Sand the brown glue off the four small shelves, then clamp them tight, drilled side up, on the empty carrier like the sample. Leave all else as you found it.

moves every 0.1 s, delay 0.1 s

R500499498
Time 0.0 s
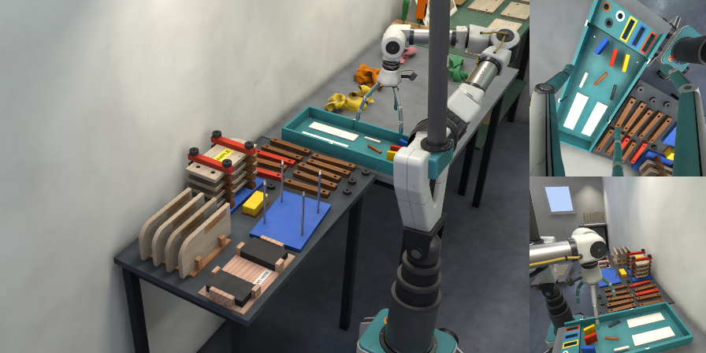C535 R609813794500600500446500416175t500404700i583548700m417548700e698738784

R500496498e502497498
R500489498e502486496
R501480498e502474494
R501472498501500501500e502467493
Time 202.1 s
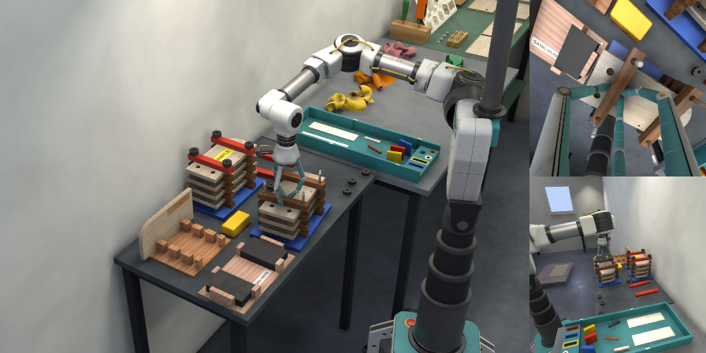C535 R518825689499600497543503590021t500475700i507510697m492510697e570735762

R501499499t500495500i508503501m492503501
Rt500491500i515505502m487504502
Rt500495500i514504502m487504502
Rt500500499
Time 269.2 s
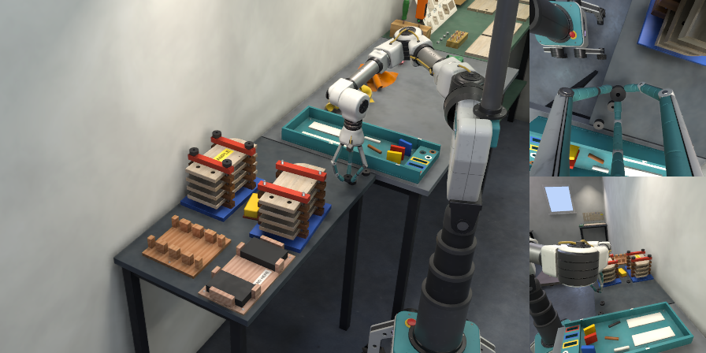C535 R574835742499600500420499561026t500481699i517510699m482510699e628745811

R494437494501484499500
R485447489500484499500
R471460481500485500500
R458469474500484500500
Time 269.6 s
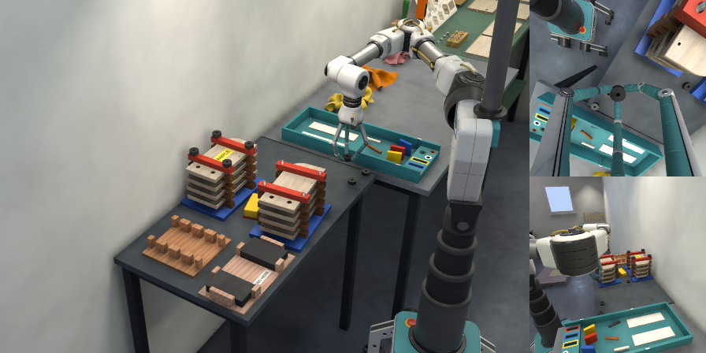C535 R569816739500600500410500544026t500481699i517510699m482510699e623739809

R448477468500484500500e447485475
R444481465500484500500
R442482463500484500500
R442483463500484501500
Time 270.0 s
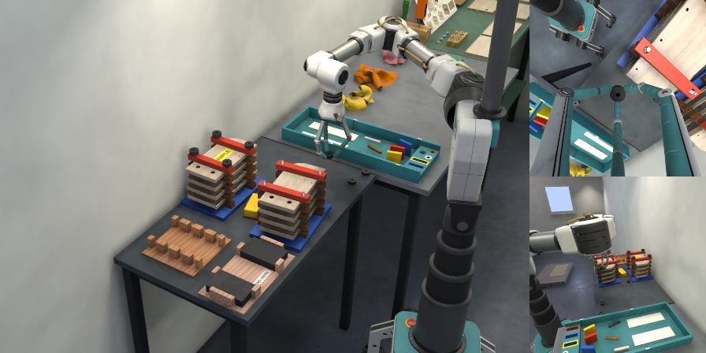C535 R550809728501600500403501526026t500481699i517510699m482510699e603734798

R442483464500484501500
R442484464500484501500
R442483464500484501500e457493457
R442483464500484501500e459491453
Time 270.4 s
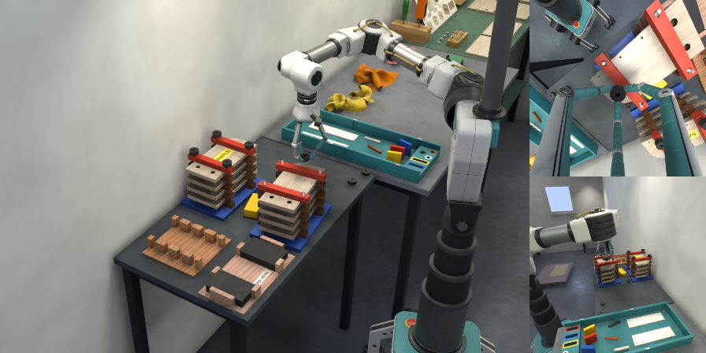C535 R530804716501600500400501506026t500481699i517510699m482510699e586731783

R441483464500484501500
R442485465500484501500
R446490467500484501500
R454497471500484502500
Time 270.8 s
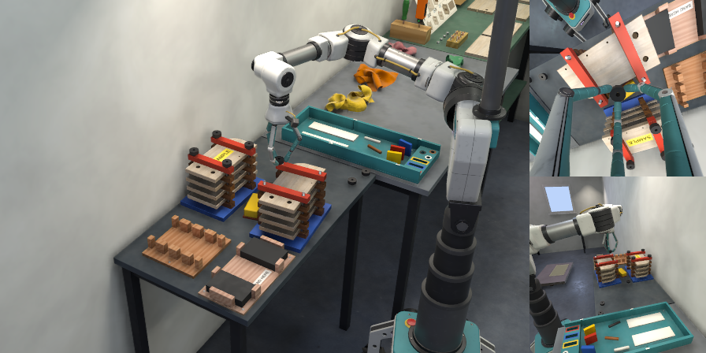C535 R509799703501600500401501487026t500481699i517510699m482510699e573729765

R467507478500486502500
R479514486500489502500
R490513493
R497507498500497501500
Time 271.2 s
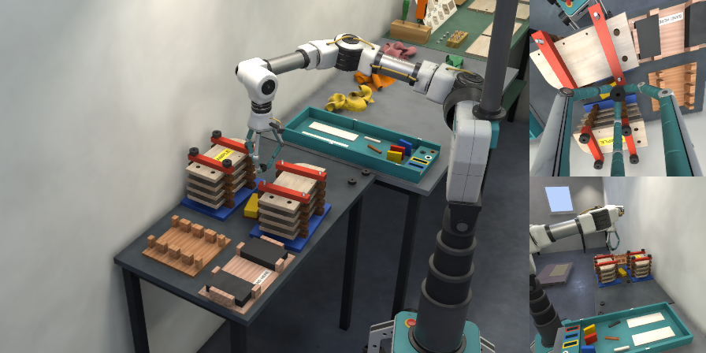C535 R500802697500600500404500473026t500481699i517510699m482510699e568732755

R500501499
hold
hold
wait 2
Ri487491495m513494496
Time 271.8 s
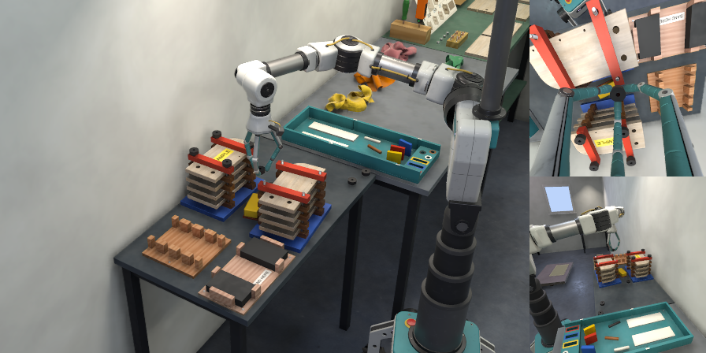C535 R499803697500600500404500472026t500481699i517510699m482510699e568732755

hold
hold
R505501495501496500500
R508504492501492500500
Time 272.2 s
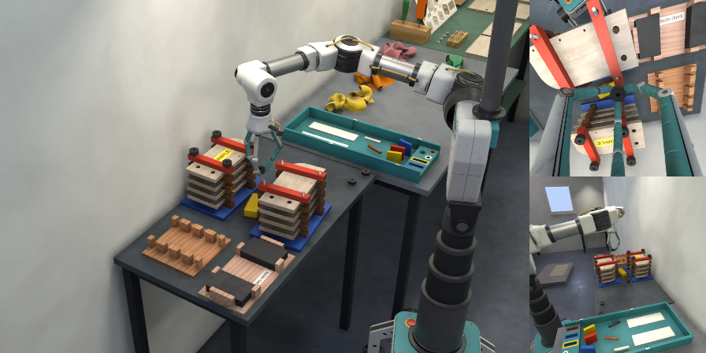C535 R499803697500600500404500472026t500481699i517509699m483511699e568732755

R510506490501490500500
R510507490500490500500
R507507493t500508498i486493495m512492496
R504506496
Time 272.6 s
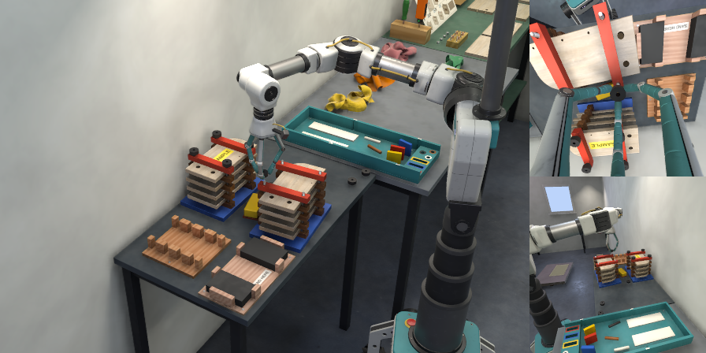C535 R502805695500600500408500461026t500481699i517509699m483511699e568734756

R502506498500499500500
R501507499
R501508499
R501507499
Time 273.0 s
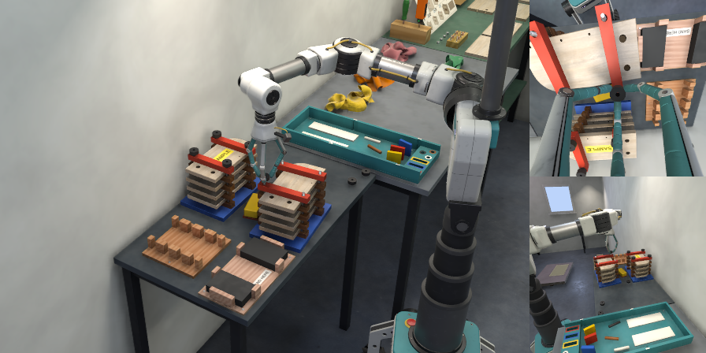C535 R503808694500600500408500460026t500481699i516510699m482510699e568735756

hold
hold
R501500499
hold
hold
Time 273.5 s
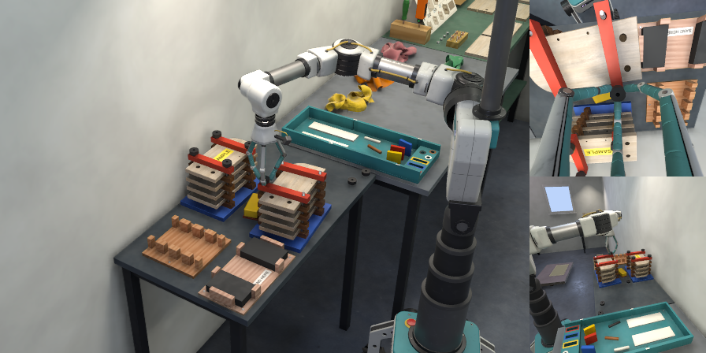C535 R503810694500600500408500460026t500481699i516510699m482510699e568736756

R501500499500515500500t500511497i484491494m516492494
R501500499500532500500t500514496i481489493m520490493
R500500499500550500500i480488492
R500500499500561500500m519488493
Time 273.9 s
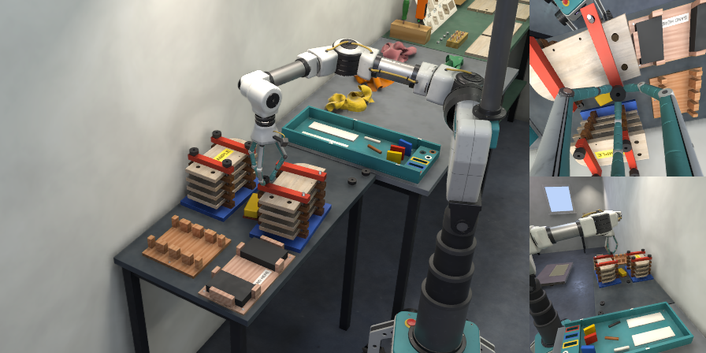C535 R503810694500600500401500490026t500481699i517509699m484511699e568736756

R500500499500568500500i479489492e499497498
R500499499500571500500
R500499499500571500500
R500499500500571500500
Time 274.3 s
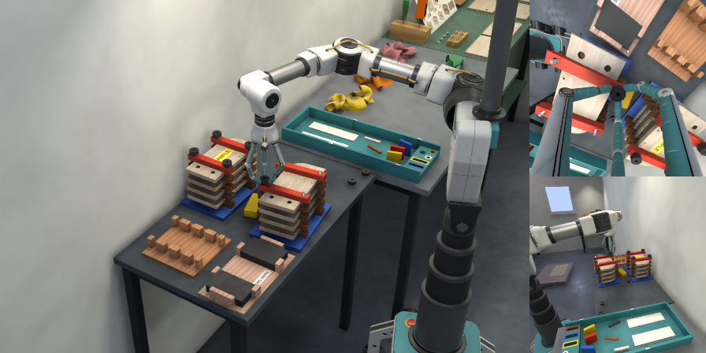C535 R503810694500600500425500566026t500481699i517509699m483510699e567734755

R500500500500571501500
R501500500500571501500e501494501
R501500500500571500500i479491492
R501499500500571500500
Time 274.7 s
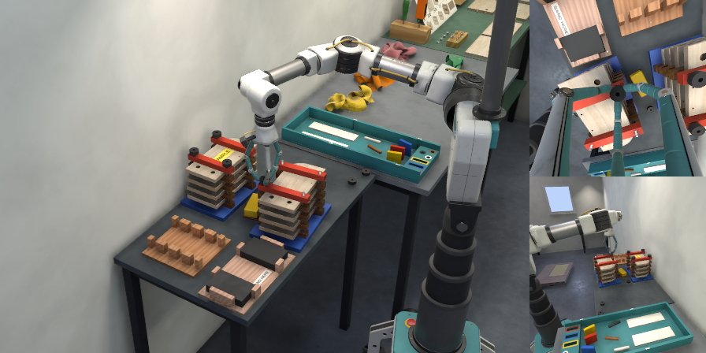C535 R503810694500600500500500600026t500481699i517509699m483510699e568732756

R501500500500571500500
R501499500500571500500
R501499500500571500500
R502499500500571500500
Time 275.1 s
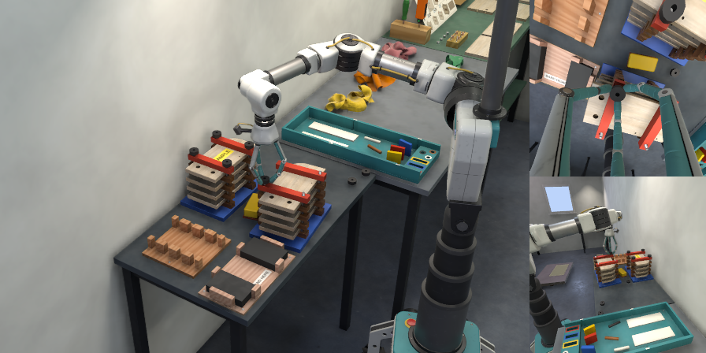C535 R503810694500600500576500566025t500481699i516509699m483510699e568731755

R502500500500571500500e501493499
R502500500500571500500
R502499500500571500500
R502499499500571500500
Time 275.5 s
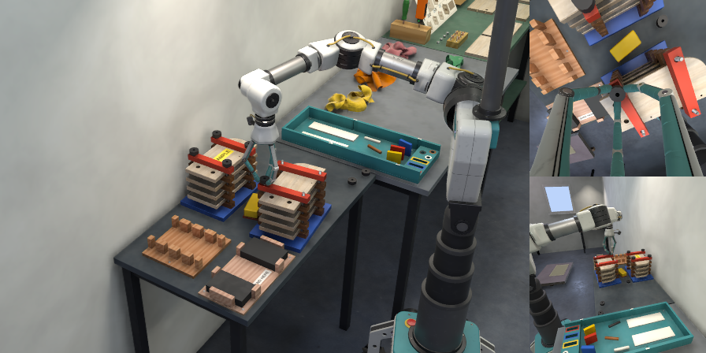C535 R503810695499600500599501486025t500481699i516510698m482509699e569728755

R502499499500571499500
R502499499500571499500
R502499499500571500500i481489493m520489492
R502499499500571500500
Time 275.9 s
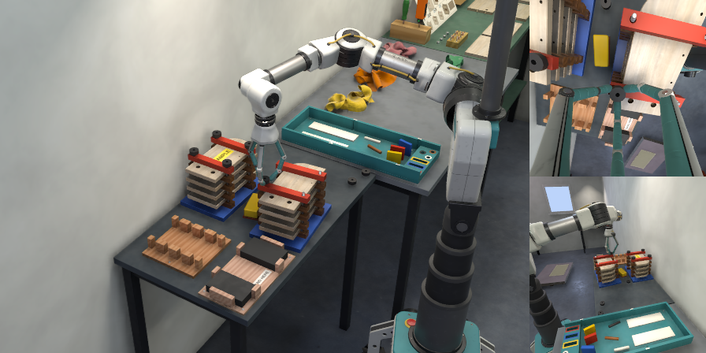C535 R503810695500600500555500416026t500481699i516510699m482510699e569726755

R502499498500571500500e499491494
R502500498500571500500
R501499498500571500500
R501499498500567500500
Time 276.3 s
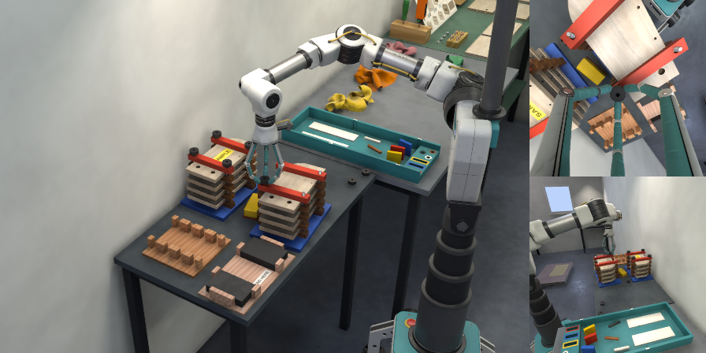C535 R503810694499600500473500404026t500482699i516510699m483510699e569723753

R501499498500547500500
R501499499500525500500
hold
hold
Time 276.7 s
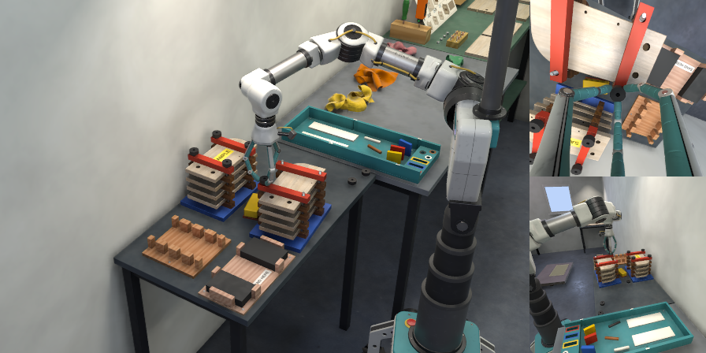C535 R503810694500600500436500423026t500482699i516510699m483510699e569721753

hold
R501499499500497500500t500510497i485492494m515491494
R501499499500491500500t500503499i495497498m505497498
R501499499500471500500t500499500i501500500m499500500
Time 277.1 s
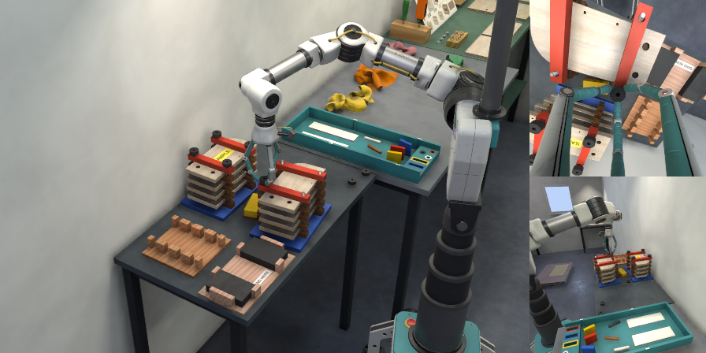C535 R503810694500600500439500421026t500481699i517510699m482510699e569721753

R501499499500449500500t500499500i501500500m499501500
R500499499500434500500t500498500i502500500m499501500
R500499499501428500500t500498500i502501500m499502500
R500499498501426500500t500495500i505502500m497503500
